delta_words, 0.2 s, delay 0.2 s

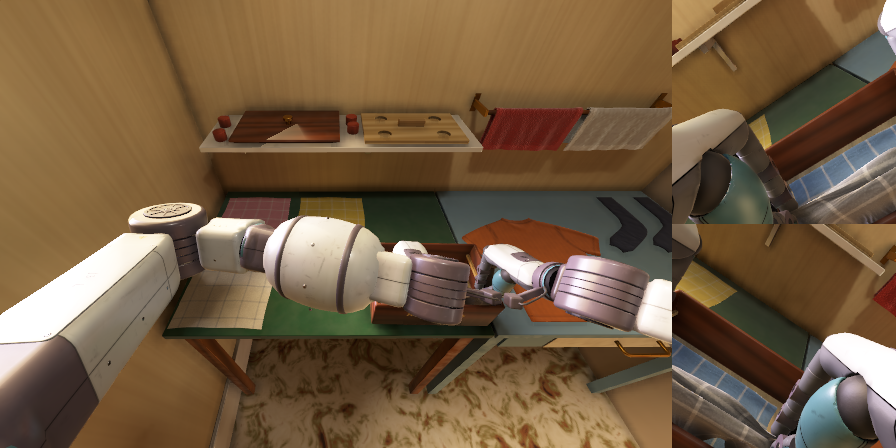R 345 534 319, 0 100 9, 0 -9 100, 0, tips 19 42 154, 26 61 154, 6 60 155. L 160 532 327, 0 100 10, 0 10 -100, 0, tips 20 -44 152, 27 -59 154, 7 -53 150. Base. Head 0 46. Camera 683, 0 72 70, 100 0 0

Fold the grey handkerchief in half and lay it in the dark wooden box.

R right 1 down 4 tipaway 0t506530489i503482492m501491495 L right 1 down 3 tipaway 0t504482493i502515494m500501499 B500500500
